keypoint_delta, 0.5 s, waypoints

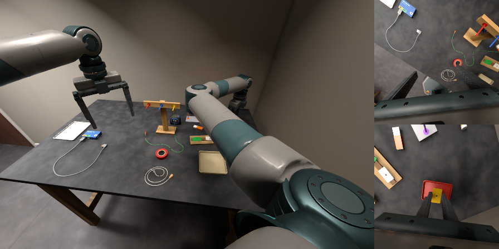R 292 534 703, 0 100 0, 67 0 74, 29. L -284 316 436, 0 100 0, 81 0 59, 128. Base. Camera 1440, 0 62 78, 100 0 0

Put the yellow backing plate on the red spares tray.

R499540498505500509495500497 L500500501 B500500500
